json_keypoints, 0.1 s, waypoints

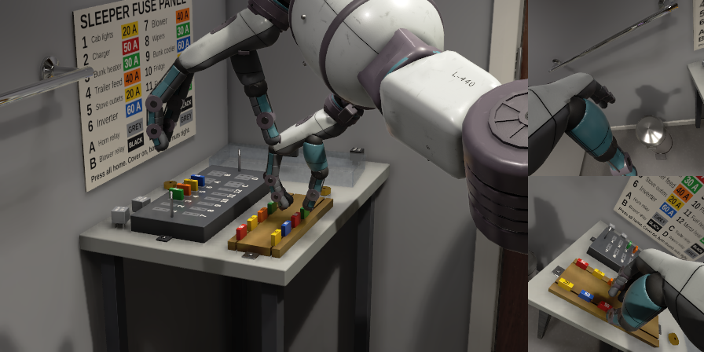R 560 -345 882, 0 0 -100, 92 -40 0, 22, tips 21 37 153, 34 79 154, 9 79 154. L 681 4 1100, 0 0 -100, -100 0 0, 119, tips 21 13 152, 30 -130 154, 6 -130 154. Base. Camera 625 1117 1408, 0 -95 -31, -100 1 -1
{"right": {"points": [560.4, -345.3, 1002.0, 541.3, -336.8, 882.0, 579.6, -353.7, 882.0], "thumb": [21.1, 36.7, 153.4], "index": [33.8, 78.7, 154.2], "middle": [9.4, 79.2, 154.3]}, "left": {"points": [680.9, 4.4, 1220.1, 611.4, 4.4, 1100.0, 750.4, 4.4, 1100.1], "thumb": [21.4, 13.5, 151.9], "index": [30.0, -129.6, 153.6], "middle": [5.8, -130.1, 154.5]}, "base": [0.0, 0.0, 0.000]}

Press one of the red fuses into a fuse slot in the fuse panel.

{"right": {"points": [564.6, -337.0, 984.0, 547.3, -329.7, 864.0, 581.7, -344.8, 864.0], "thumb": [21.6, 41.9, 152.4], "index": [33.7, 78.8, 154.2], "middle": [8.4, 77.7, 153.8]}, "left": {"points": [681.1, 4.5, 1220.1, 611.7, 4.6, 1100.0, 750.7, 4.5, 1100.1]}, "base": [-0.2, 0.8, 0.000]}
